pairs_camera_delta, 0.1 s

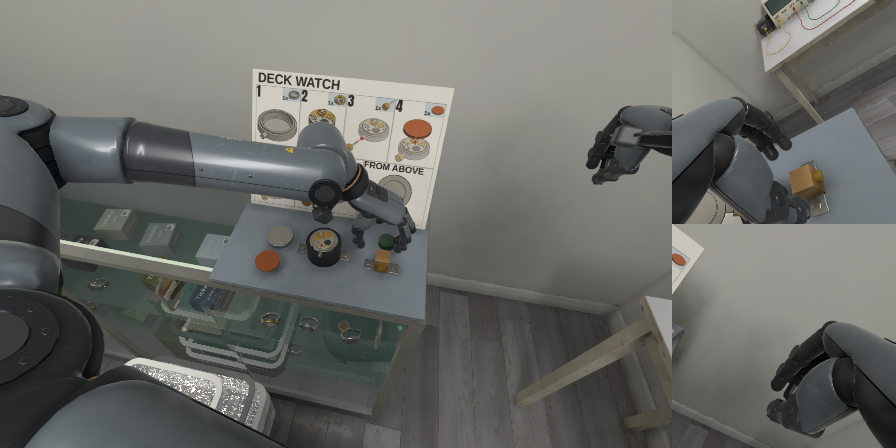R 383 -80 478, 7 47 88, 30 -85 44, 9, tips 17 34 123, 25 59 124, 6 59 125, -14 59 121. L 82 35 624, 0 65 76, -100 -2 1, 53, tips 17 -12 124, 27 -81 125, 6 -81 125, -13 -40 67. Base. Head 22 50. Camera 592, 0 -64 -77

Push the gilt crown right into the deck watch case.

R: position x=-1 y=+0 z=+0 grip=+1 thumb thumb_x=+0 thumb_y=+0 thumb_z=+0 index index_x=+0 index_y=+0 index_z=+0 middle middle_x=+0 middle_y=+0 middle_z=+0 ring ring_x=+0 ring_y=+0 ring_z=+0 | L: position x=+9 y=+7 z=+3 rotation rx=+0.5 ry=-1.9 rz=-3.0 grip=+1 thumb thumb_x=+0 thumb_y=+1 thumb_z=+0 index index_x=+0 index_y=+0 index_z=+0 middle middle_x=+0 middle_y=-1 middle_z=+0 ring ring_x=+0 ring_y=+0 ring_z=+0 | base forward=+0 left=+0 turn_left=+0.0
